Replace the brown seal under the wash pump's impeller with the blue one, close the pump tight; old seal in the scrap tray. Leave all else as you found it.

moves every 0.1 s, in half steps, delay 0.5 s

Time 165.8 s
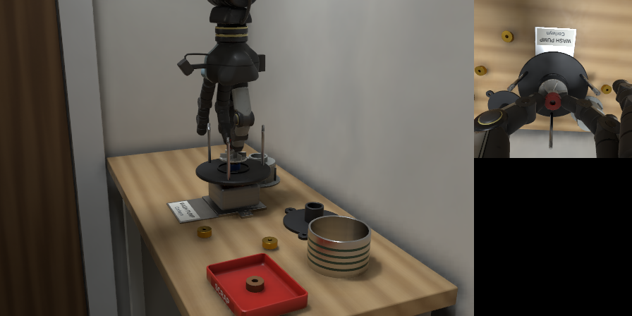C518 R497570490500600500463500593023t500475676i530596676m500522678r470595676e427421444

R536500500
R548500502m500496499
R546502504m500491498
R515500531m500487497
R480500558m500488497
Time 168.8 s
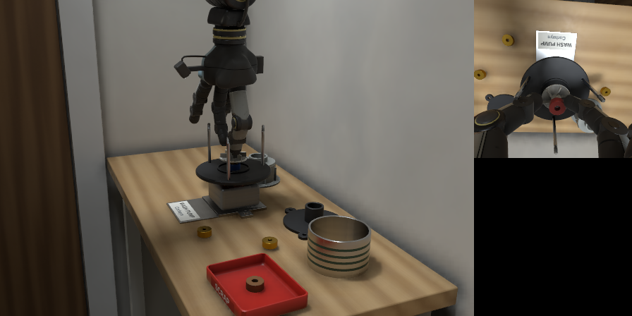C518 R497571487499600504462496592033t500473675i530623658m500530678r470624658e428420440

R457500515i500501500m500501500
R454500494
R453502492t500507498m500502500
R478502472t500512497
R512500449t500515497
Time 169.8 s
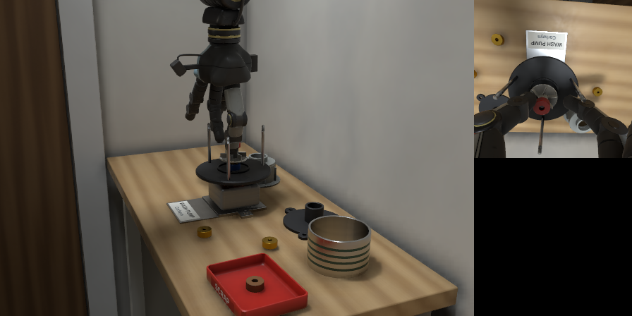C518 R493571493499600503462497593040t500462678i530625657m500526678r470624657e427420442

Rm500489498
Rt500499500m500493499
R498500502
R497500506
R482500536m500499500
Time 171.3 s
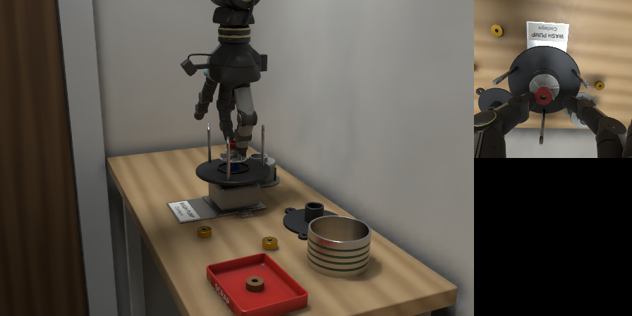C518 R497571494499600503462497593040t500462678i530625657m500525678r470625657e428421444

R544502503t500497501m500492498
R515500529t500497501m500489498
R480500558m500489498
R460500548m500497499
R459500515m500501500
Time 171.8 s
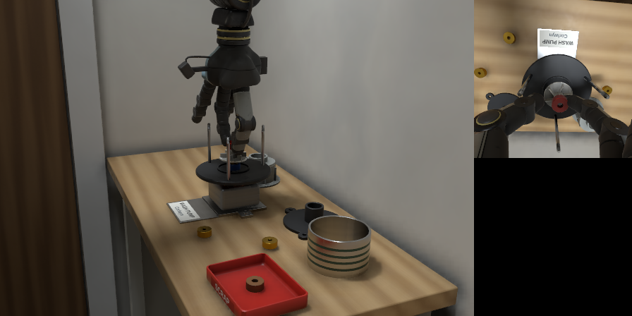C518 R499571487499600504462496592035t500475675i530625657m500533680r470625657e429421440

R456500497t500503499
R455502492t500508498
R478502472t500512497m500502500
R510500449t500515497m500501500
R535500459t500511498
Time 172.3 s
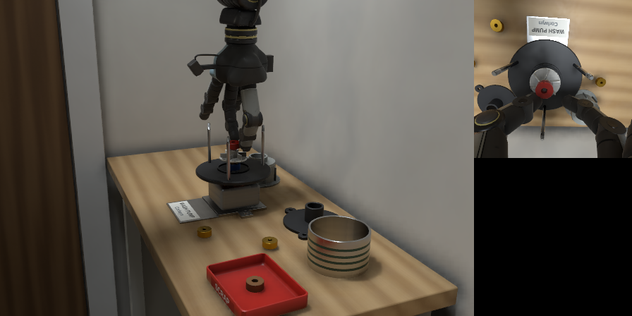C518 R501571495499600504462496593030t500471676i530625657m500524678r470625657e431423444

R543500485t500502500
R547502500t500498501
R544502503m500492499
R515500529m500490498
R480500558m500490498
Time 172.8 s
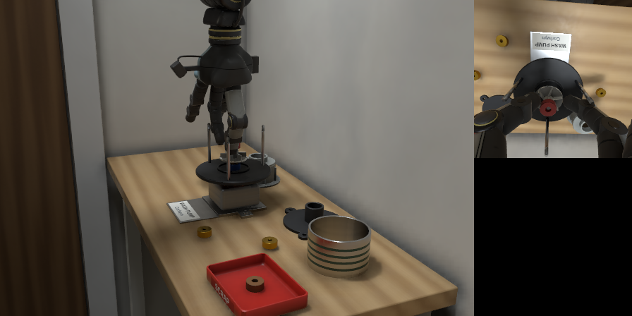C518 R495571489499600503462496593032t500471675i530625657m500526678r470625657e427420441

R460500548t500499500m500497499
R459500515m500501500
R454500496
R453502492t500507499
R478502472t500512498
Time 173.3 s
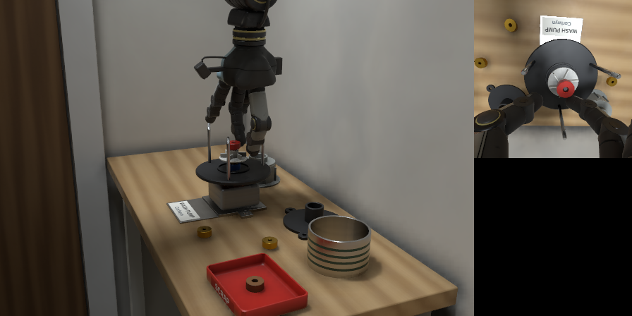C518 R504571489498600504463496593032t500472676i530625657m500528678r470625657e433423442

R512500449t500515497
R535500459
R543500485t500502499
R547500500t500498501
R546502502500498500500t500497501m500492499
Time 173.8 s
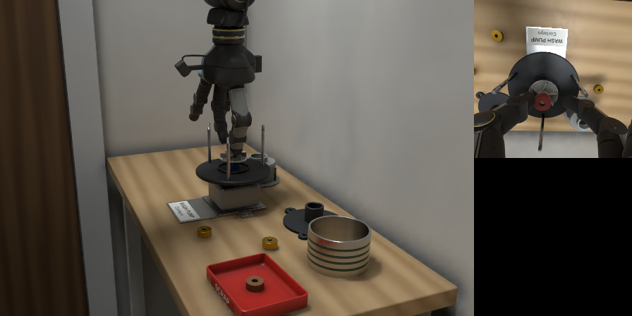C518 R494571493499600503462497593041t500461678i530625657m500526678r470625657e427421443

R521500518500490500500m500489498
R492500535500482500500t500497500m500491498
R465498525500472500500m500499499
R458496497500468500500m500502500
R472496487500470498500m500503501
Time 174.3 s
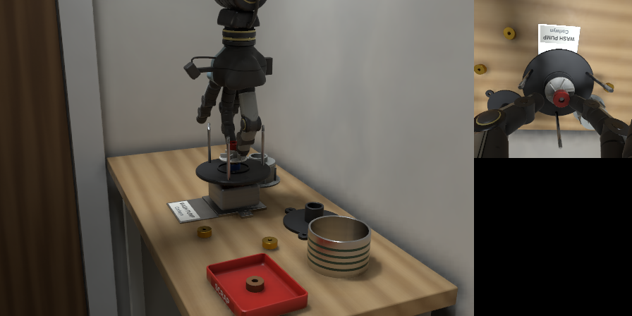C518 R501571487498600504462496592037t500474675i530625657m500534679r470625657e431422440

R491500494500476500500t500502500m500499501
R500506502500486502500t500505500m500496500
Rm500495500
Rt500505500m500495500
Rt500501500m500495500
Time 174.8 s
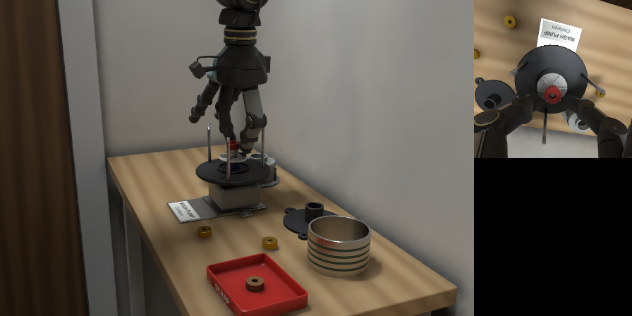C518 R499571491497600503445496583032t500470676i530625657m500526677r470625657e431422440

Rt500499500m500495500
Rt500501500m500499500
R500500500500502500500t500510497i500498502m500487495r500498502
R500502498500512500500t500520493i500495505m500474488r500495505
R500500498500522498500t500526489i500491508m500464481r500492506e490498512
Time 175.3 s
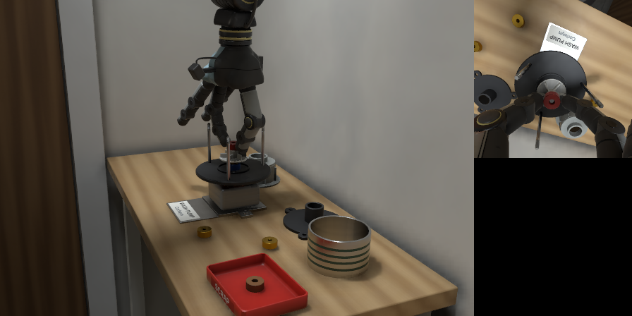C518 R498572490497600503435496576026t500473676i530625657m500523678r470625657e432422439

R498500500500528498500i500491507m500465482r500492507
R498500500500532500500i500492506m500464482r500492506
R500498500500534500500i500492506r500492506
R498498500500532500500i500492505r500492505
R498498500500530500500i500492505r500492505
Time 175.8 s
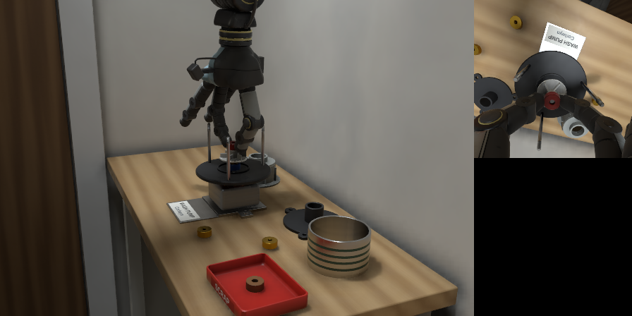C518 R498572490497600503440496580020t500476675i530621660m500520678r470621660e431422439

R498498500500526500500i500495503r500492505
R498498500500516500500i500494503r500492505
hold
Ri500495503
Ri500495502
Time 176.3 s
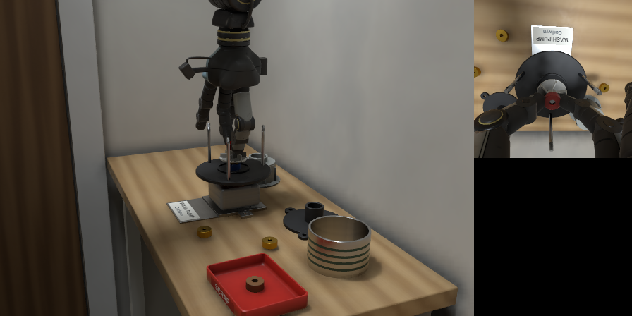C518 R498572490499600504466496594019t500477675i530608670m500519677r470609669e429421442

Rt500518493m500472487
Rt500506498i500500499m500490497
Rt500499500i500504498m500500501r500501500
Rm500501500
Rt500499500
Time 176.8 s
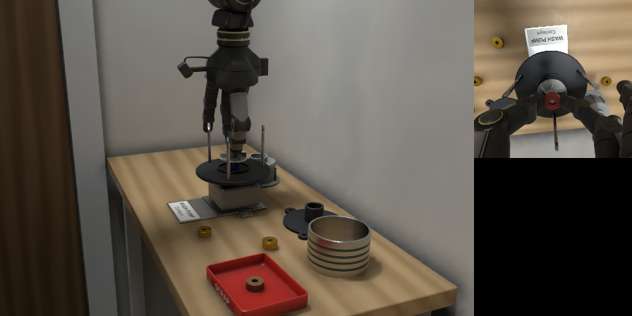C518 R498572490499600504476496597019t500477675i530601674m500519677r470600675e428421443

Rm500500499r500499500
Rt500498499m500502499r500500499
Rt500497499m500503499r500500499
Rt500497500r500501500
Rt500498500i500504498m500503500r500505498
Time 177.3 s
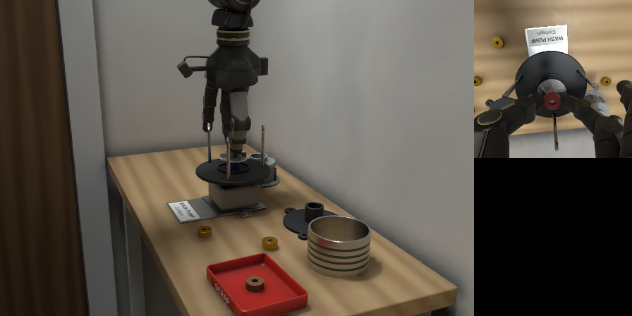C518 R498572490499600504476496597023t500475676i530601673m500521679r470601674e428421443

R500500500500498500500t500500501i500513492m500502501r500513492
R500500500500486500500i500516489r500510493
R500500498500474500500i500516489r500515488
R491498490500480500500i500511491r500513490
R483498483500492500500i500507494r500513490
R489498480t500499500r500508493
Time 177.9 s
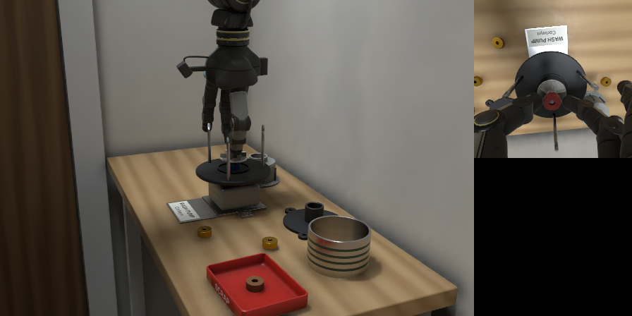C518 R497572490499600504476496597029t500472675i530602673m500524677r470602674e428421443

R503500482i500505496r500505495
R524502492i500505496r500503497
R536500500m500499500
R548500502i500503497
R544502503m500491498
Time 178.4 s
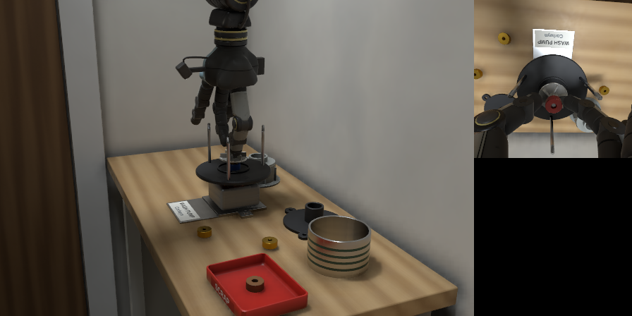C518 R496571488499600504463496593031t500472676i530620661m500526678r470619662e427420441

R513500531m500488497
R480500560m500489497
R462498548m500497499
R459500515m500501501
R454500494t500504499m500503501
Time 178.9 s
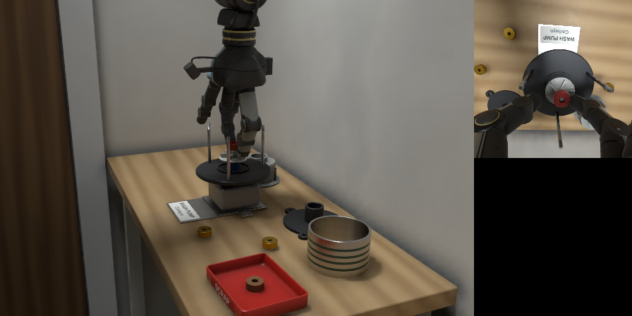C518 R500571487498600504462496592040t500471676i530624658m500535680r470624658e431422441

R453500492
R478502472t500512498
R510500449t500515497
R535500459
R543500485t500502500
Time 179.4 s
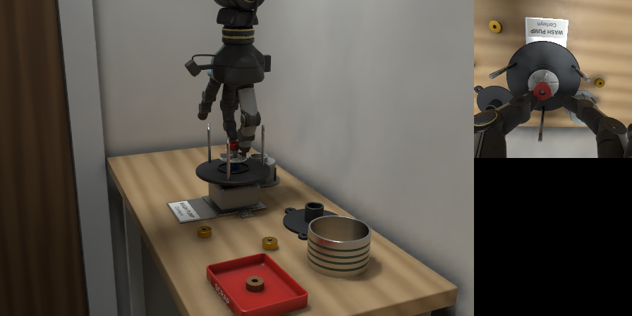C518 R499571495499600504462496593036t500464677i530625657m500524677r470624657e430422444

R547500500t500498500
R546500502498498500500t500497501m500492498
R521500518500490500500m500489498
R492500537500482500500t500497501m500491498
R467498525500472498500t500498500m500498499
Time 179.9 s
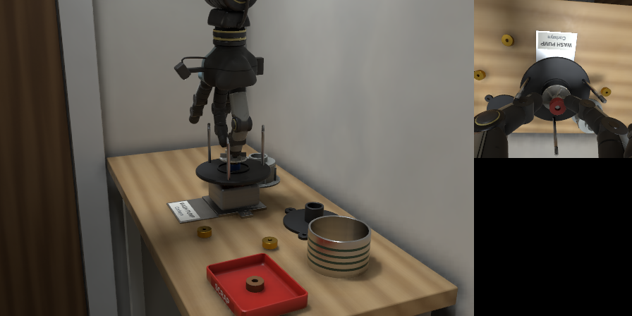C518 R496571487499600504462496593031t500472676i530625657m500527678r470624657e428421440

R458496497500468498500m500502500
R472498485500470500500
R491502494500476500500t500502500m500499501
R502504502500486502500t500505500m500496501
R500502502
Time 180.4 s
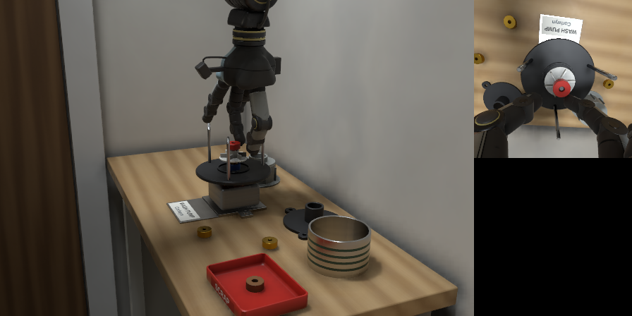C518 R503572491498600504456496590030t500471676i530625657m500525678r470624657e433424442

R498502500500500500500t500505500m500495500
Rt500501500m500494500
R500500500t500499500m500494500
Rt500505499m500493498
R500500500500502500500t500515495i500494505m500480491r500495504
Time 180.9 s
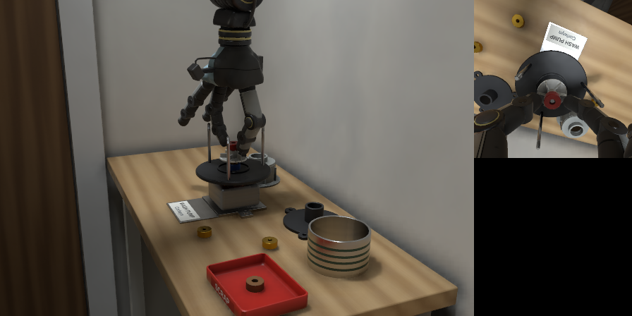C518 R498572490498600503436496577030t500472676i530625657m500525678r470624657e431422439

R500500500500512500500t500524491i500493506m500468484r500493506
R500500500500522500500t500526489i500493506m500465481r500492506
R500498500500528500500t500526489i500492506m500464481r500492506
R500498500500532500500i500492506r500492506
R500498500500534500500i500492506r500492505
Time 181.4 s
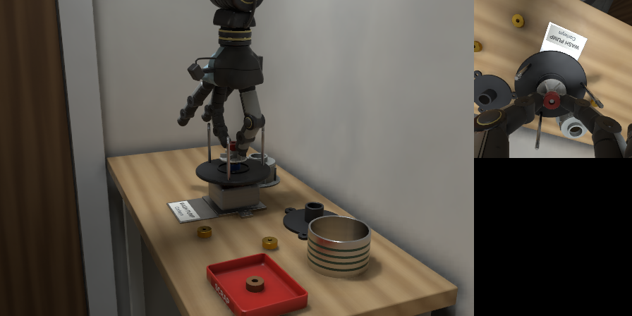C518 R498572490498600503436496576024t500473676i530625657m500521679r470624657e431422440

R500498500500532500500i500492505r500492505
R500498500500530500500i500492505r500492505
R498498500500526500500i500492505r500492505
R498498500500516500500i500492504r500492505
Rr500492504
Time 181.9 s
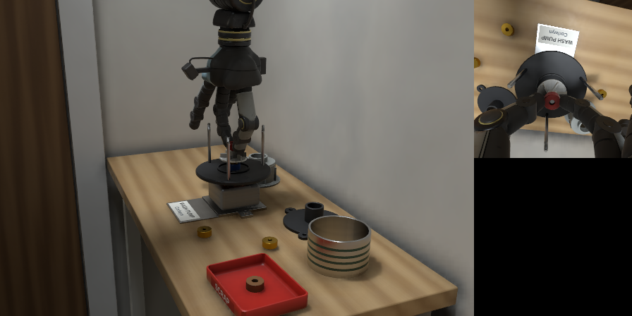C518 R498572490498600503455496589019t500476675i530613666m500519678r470612667e430422441

R500498500500502500500
R500500500500500500500i500495502
Rr500497501
hold
hold
